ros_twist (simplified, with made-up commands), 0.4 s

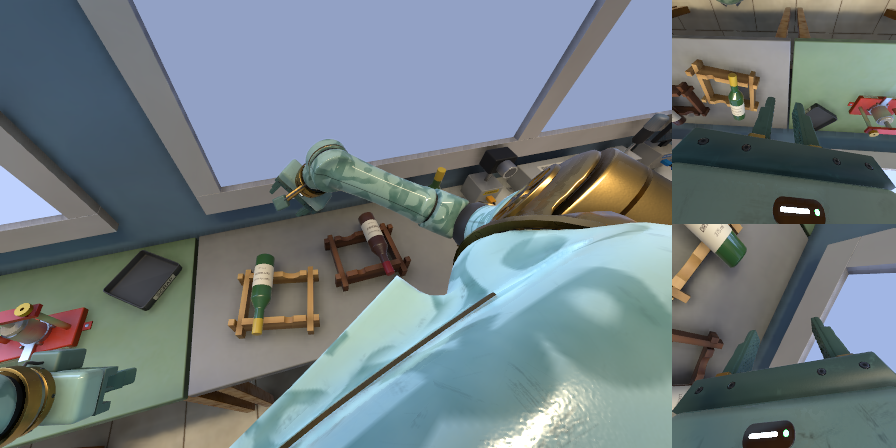R 494 -282 216, 60 13 -79, 75 26 61, 73. L 370 133 248, 23 -20 -95, 68 73 0, 26. Base. Head -45 52. Camera 99 -53 689, 44 -43 -79, -71 -71 0

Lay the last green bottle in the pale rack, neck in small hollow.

right_twist: {linear: {x: -0.145, y: -0.165, z: 0.091}, angular: {x: 0.45, y: -0.06, z: -0.41}}
right_gripper: {position: 0.073}
left_twist: {linear: {x: 0.000, y: 0.000, z: 0.000}, angular: {x: 0.00, y: 0.00, z: 0.00}}
left_gripper: {position: 0.026}
cmd_vel: {linear: {x: 0.000, y: 0.000}, angular: {z: 0.000}}
head: {pan: 0.00, tilt: 0.00}
